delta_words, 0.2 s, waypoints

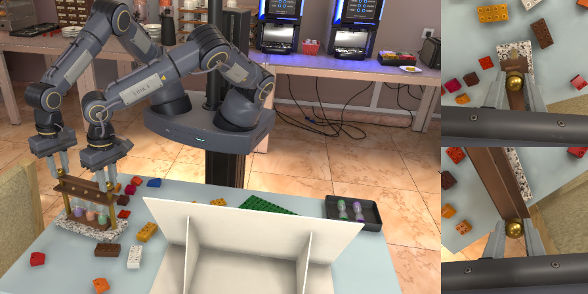R -442 567 867, 0 100 0, -64 0 -76, 23. L -288 567 807, 0 100 0, -58 0 -82, 23. Base. Camera 742, 1 48 88, 100 -3 0

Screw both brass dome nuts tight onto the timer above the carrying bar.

R left 1 near 1 ccw 2 close 23 L left 1 up 1 away 3 ccw 1 close 23 B500499500
